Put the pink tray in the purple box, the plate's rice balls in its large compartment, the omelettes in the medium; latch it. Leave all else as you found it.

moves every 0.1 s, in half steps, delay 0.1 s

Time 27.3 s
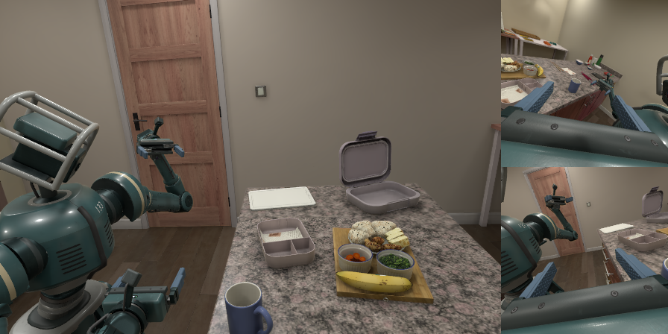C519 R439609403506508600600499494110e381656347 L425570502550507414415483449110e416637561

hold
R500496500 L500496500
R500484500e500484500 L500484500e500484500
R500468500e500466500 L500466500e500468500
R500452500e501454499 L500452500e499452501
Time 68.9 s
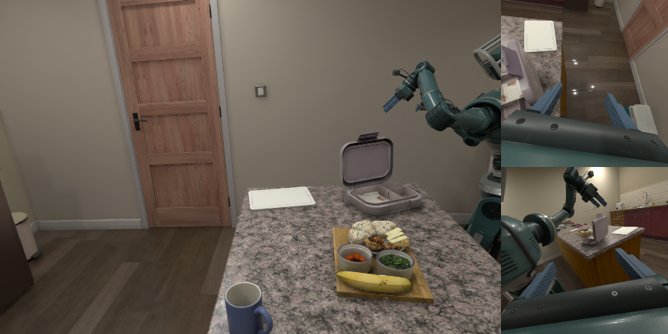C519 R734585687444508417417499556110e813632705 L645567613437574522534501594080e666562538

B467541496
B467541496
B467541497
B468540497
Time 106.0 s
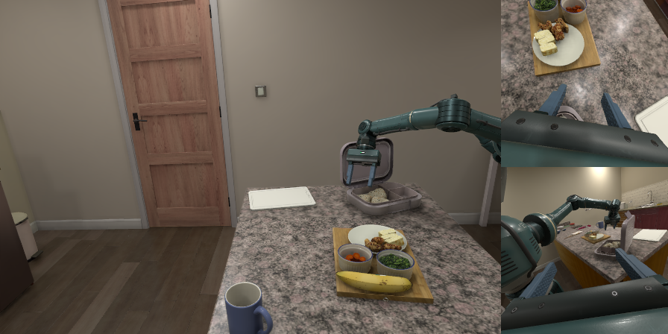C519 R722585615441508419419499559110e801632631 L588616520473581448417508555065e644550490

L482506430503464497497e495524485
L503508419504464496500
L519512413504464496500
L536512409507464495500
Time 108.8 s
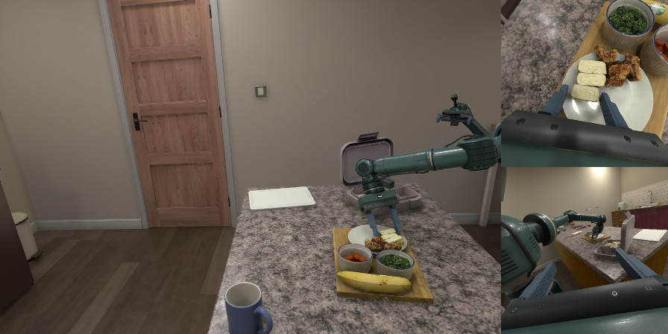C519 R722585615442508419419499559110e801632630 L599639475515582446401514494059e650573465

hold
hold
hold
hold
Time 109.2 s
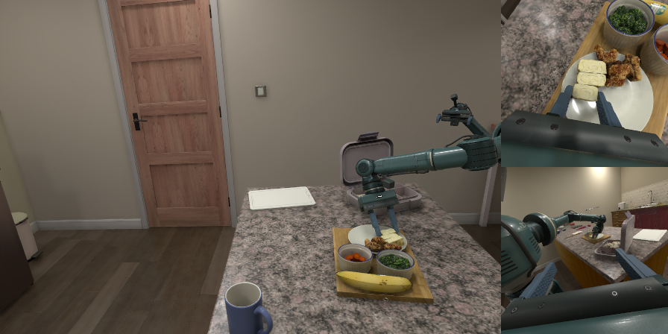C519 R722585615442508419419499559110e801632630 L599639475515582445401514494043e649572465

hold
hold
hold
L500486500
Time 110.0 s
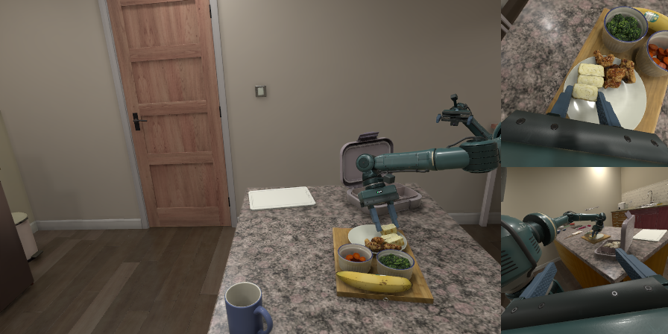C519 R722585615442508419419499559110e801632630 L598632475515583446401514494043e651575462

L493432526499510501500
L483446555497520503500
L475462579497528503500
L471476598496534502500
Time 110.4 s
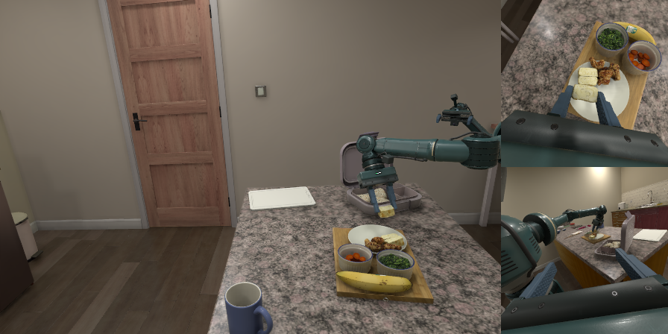C519 R722585615442508419419499559110e801632630 L596619483508582444401512504043e648564468

L469484607497538503500
L478492606499538504500
L487492598499540504500
L501494589499540504500
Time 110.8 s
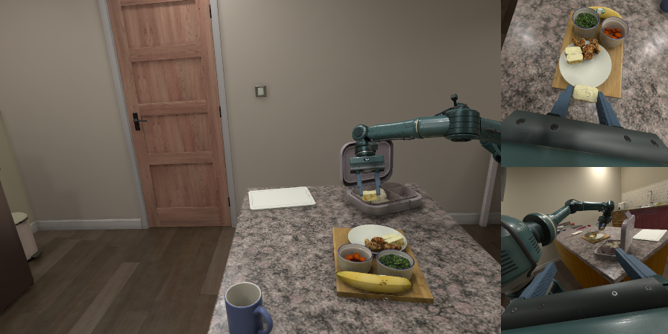C519 R722585615442508419419499559110e801632630 L591616504491581442405511530043e645553484

L512496583502540504500
L525498574502538504500
L536500565502538504500
L548504557503538503500
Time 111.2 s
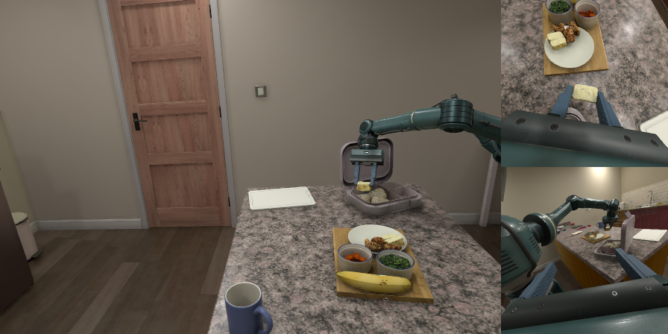C519 R722585615442508419419499559110e801632630 L594615519475581446415508553043e645549487

L557506554504540501500
L566508549504540501500
L573510544504538501500
L583514539504538501500
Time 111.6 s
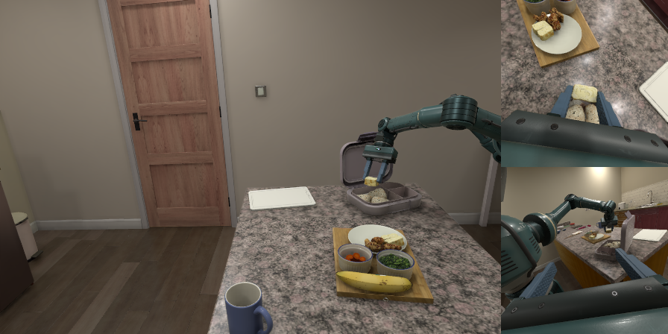C519 R722585615442508419419499559110e801632630 L605616530459581458434505575043e646548485

L588516536504538498500e502506486
L591518533504538498500
L588522531504536498500
L575530527504530498500
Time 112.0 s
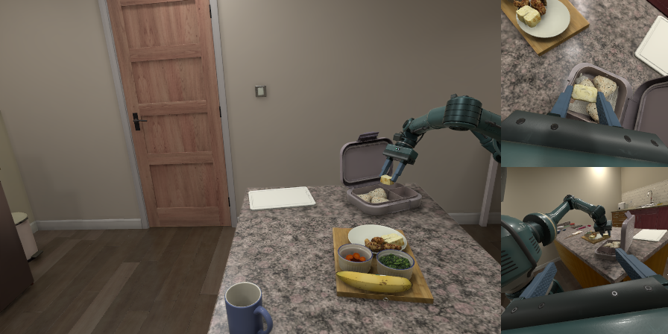C519 R722585615442508419419499559110e801632630 L624619538449582474457502590043e647548483

L558538522503522497500
L531542517501512499500
L512536511
L502522504500502500500
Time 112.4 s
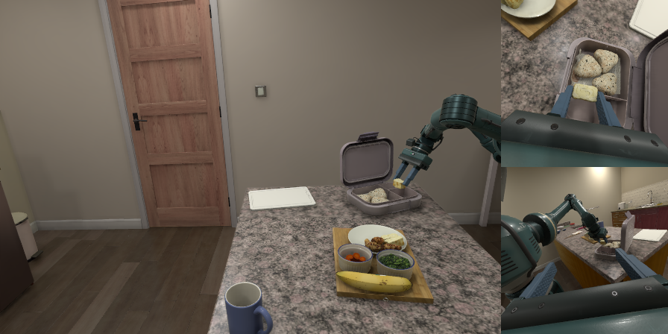C519 R722585615442508419419499559110e801632630 L636627543446583484473500596043e646547489

hold
hold
hold
L504510504501500496500
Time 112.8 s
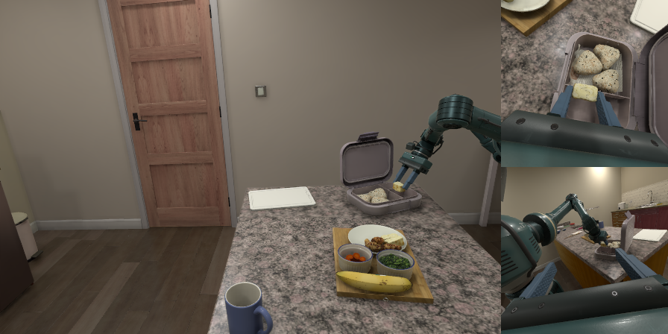C519 R722585615442508419419499559110e801632630 L636629543446583485473500596043e645548489

L507520507503498494500
L504528504
L499530501
L496532499
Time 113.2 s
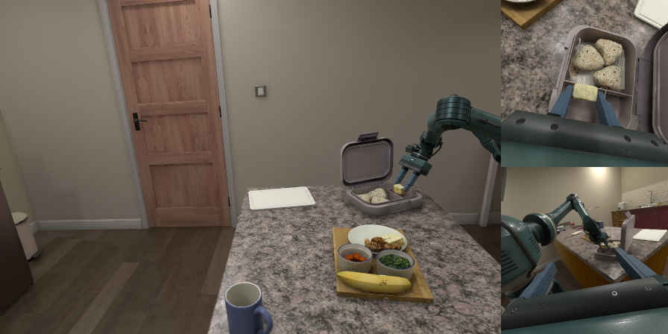C519 R722585615441508419419499559110e801632630 L637633544448584485472500596043e644549492

L496530499
L497530500500502503500
L499530501
L500528500499500504500
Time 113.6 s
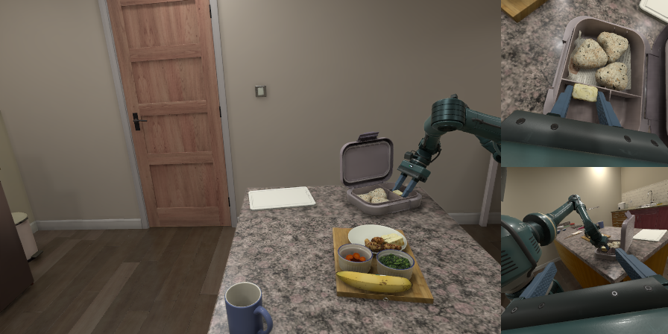C519 R722585615441508419419499559110e801632630 L636639544447584485473500596043e643550494

L500524500
L500514500
hold
hold
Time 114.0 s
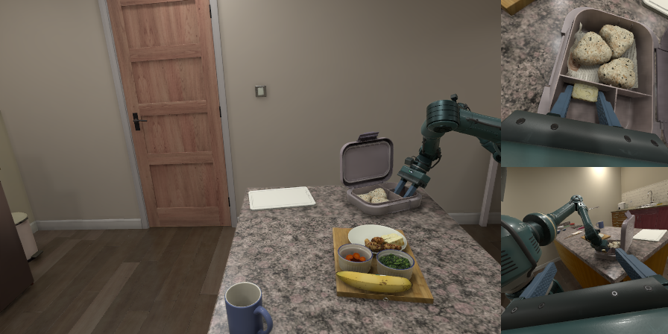C519 R722585615441508419419499559110e801632630 L636643544446582484472500596043e642552498

L500500500500500500510
hold
hold
hold
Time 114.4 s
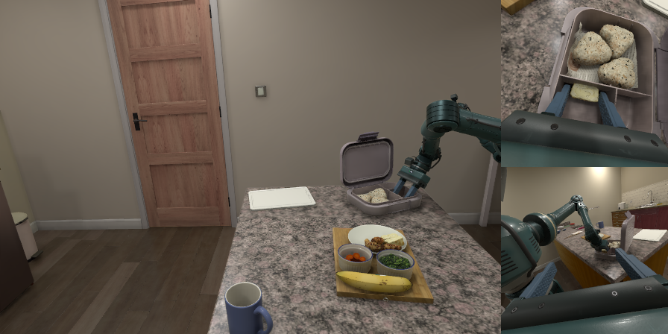C519 R722585615442508419419499559110e801632630 L636643544446582484472500596053e642552498

L500492500
L500478500
L500462500
L499446499
L498432493499500501500
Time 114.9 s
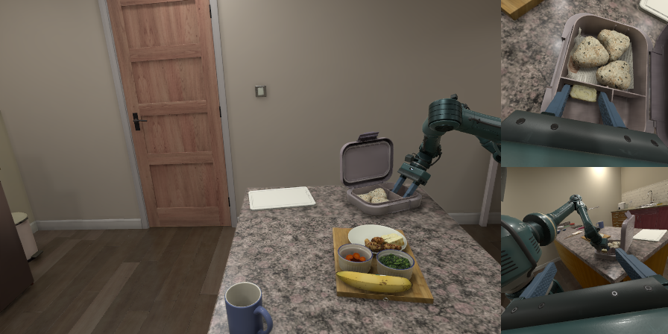C519 R722585615442508419419499559110e801632630 L636638544446583485473500596053e644549494

L496420483
L485424460497500500500e522514410
L466442430497500500500e526564375
L460466416496500499500e527610371
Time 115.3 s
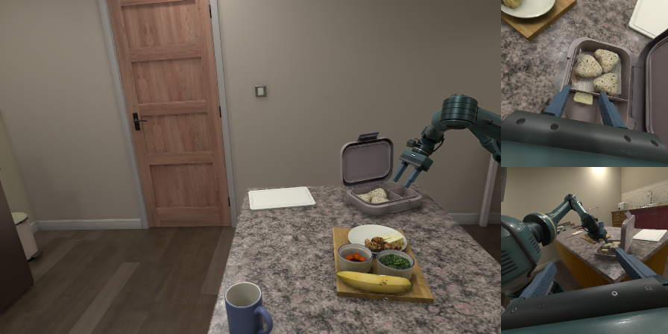C519 R722585615442508419419499559110e801632630 L635624540445582485473500596053e647548482

L466484430496502499500e523644405
L476494449496502499500e521668438
L478496456496500499500e525658466
L477496447494500497507e534618474
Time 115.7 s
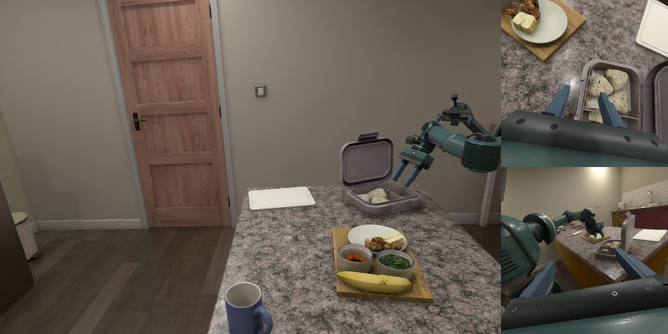C519 R722585615442508419419499559110e801632630 L628619526446583485476502597053e653585460

L471494436497500495500e544582469
L465496423497500492500e553562459
L460498410496502486500e555550463
L456500402498502482500e552528463
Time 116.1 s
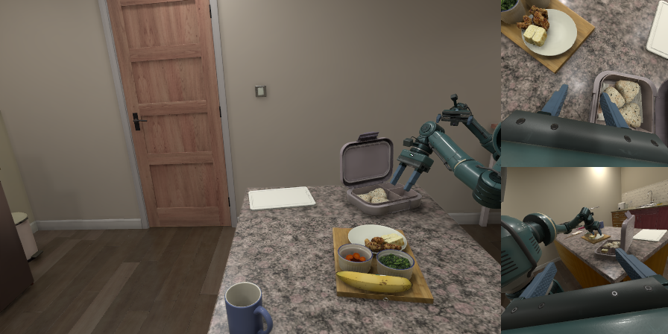C519 R722585615442508419419499559110e801632631 L621618512450585483477505597060e663600453

L455506401499502475500e543506464
L455510401500504470500e532484467
L456514402500504467500e520484478
L459516402501502466500e505488491
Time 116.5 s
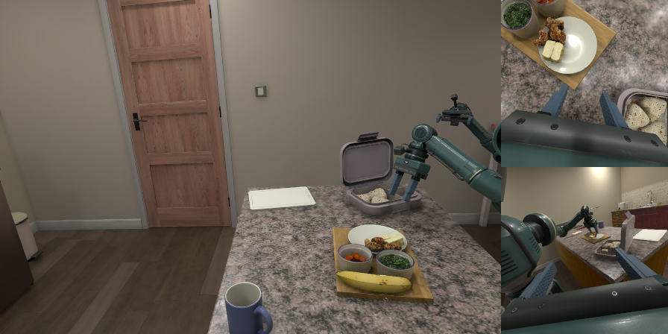C519 R722585615442508419419499559110e801632630 L611619491467593484480510598060e670599446

L464516409502502464500
L467516420501502466500
L474512439500502473500
L482508457499502483500
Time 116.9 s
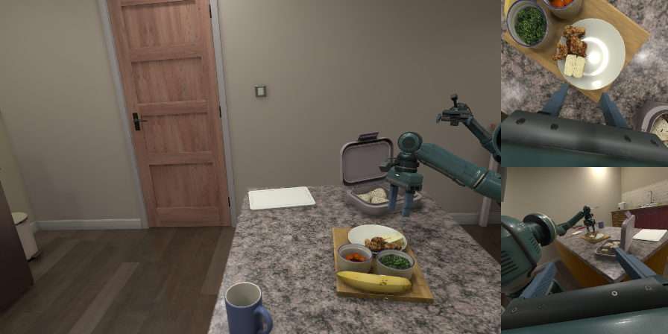C519 R722585615441508419419499559110e801632631 L604622473491599486485513598060e668596447

L490504478498502490500
L497502492
L499500499
hold
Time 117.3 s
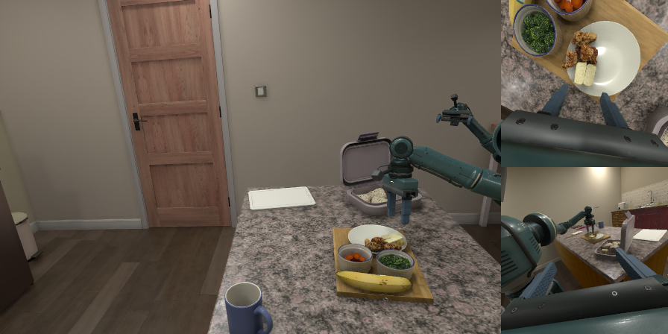C519 R722585615441508419419499559110e801632631 L602623469497599485487514598060e667595447

L499500501500500500495
L496506499501500501500
L490516496500500503500
L487528491499500504500
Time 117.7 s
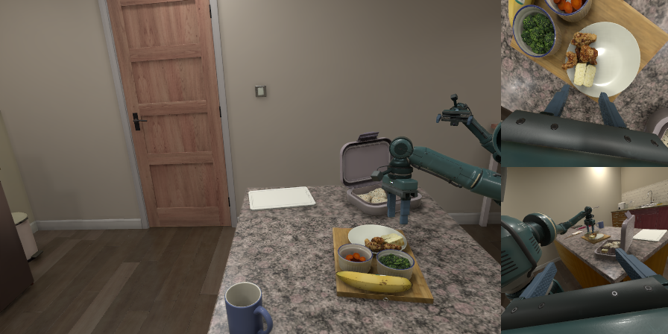C519 R722585615442508419419499559110e801632631 L602624469496599486487514598055e667595447

L484538491
L487540491500500503500
L491536492
L495534493
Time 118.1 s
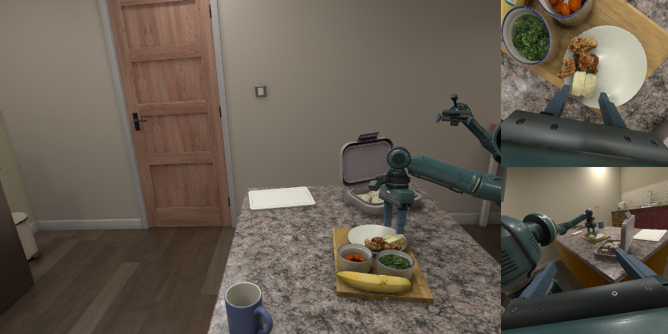C519 R722585615442508419419499559110e801632631 L599632467494599485486514598055e668596447

L497532495
L498532496
L501528496
L500520497
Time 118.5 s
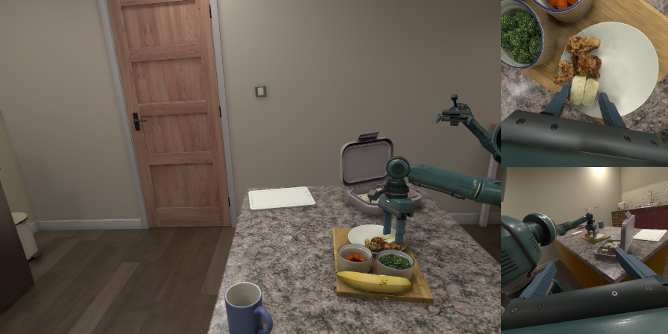C519 R722585615442508419419499559110e801632631 L598639466494599485486514598055e669598446

hold
hold
L500498500499500501486
hold
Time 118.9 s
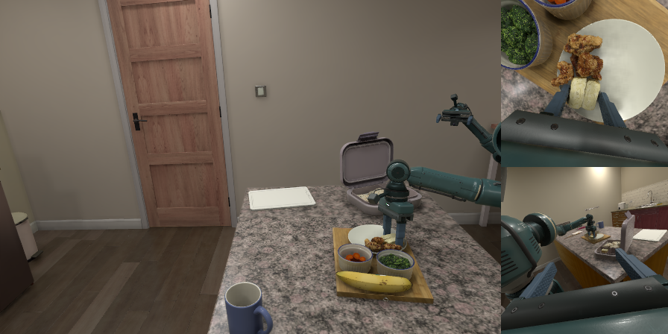C519 R722585615442508419419499559110e801632631 L598640466494599485486514598054e670598446

L500500500500500500500
hold
hold
hold
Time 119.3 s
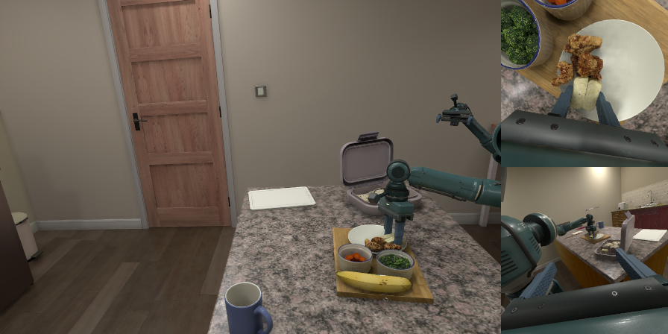C519 R722585615442508419419499559110e801632631 L598640466494599485486514598042e670598446

L500488500
L500472500
L501450501
L503438503
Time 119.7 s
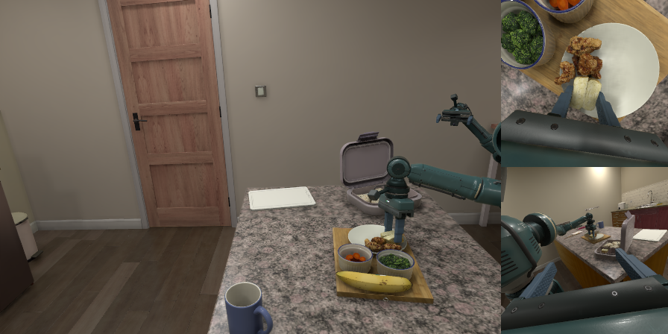C519 R722585615442508419419499559110e801632631 L598634466494599485486514598042e669597447

L503432508
L507434519500500503500
L514444542499498510500
L522458565499496516500
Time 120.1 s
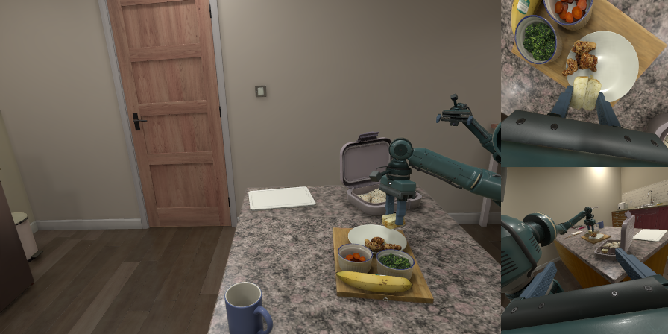C519 R722585615442508419419499559110e801632631 L600621470490598485485514598042e667595448

L529472585501496520500e500498500
L532482596503498521500
L534488600502498518500
L535490601502498515500
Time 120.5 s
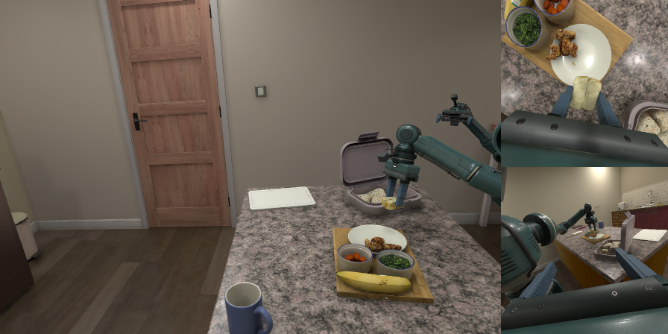C519 R722585615442508419419499559110e801632630 L606616489477596485481511598042e666595448

L538494601503496511500
L541498601505496510500
L544502601506498505500
L548504599506498500500
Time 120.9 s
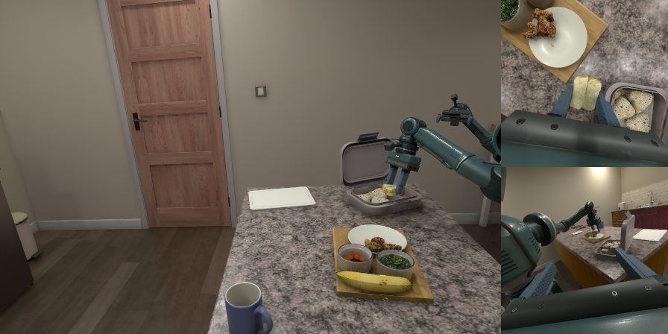C519 R722585615442508419419499559110e801632630 L614615507470594486478507597042e661591451

L555508595507498495500
L560512592508498494500
L569516588509498490500
L574518585511496485500
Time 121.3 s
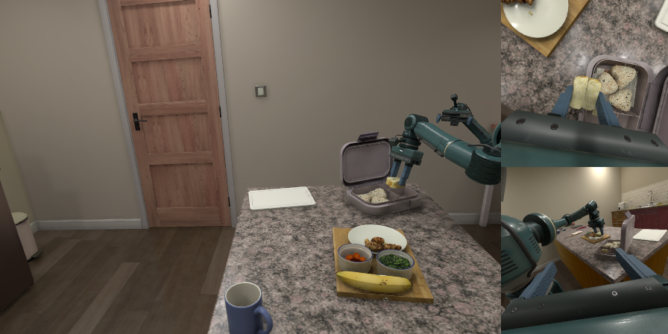C519 R722585615442508419419499559110e801632630 L628618528474596491477503597042e652576461

L574520579510496482500
L572524572510498482500e476456548
L557534559508498485500
L539540546507500490500
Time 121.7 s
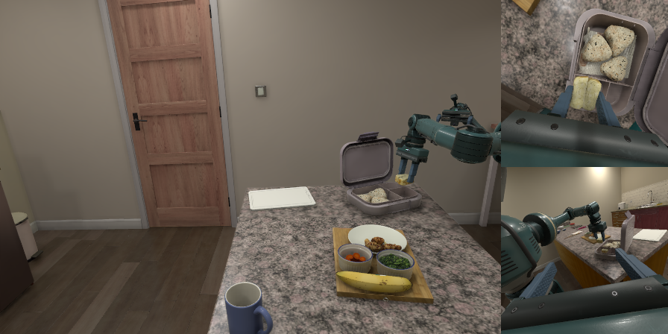C519 R722585615442508419419499559110e801632630 L641622542484599495475501597042e648568469

L520538529
L506532514503500497500
L500520506
hold
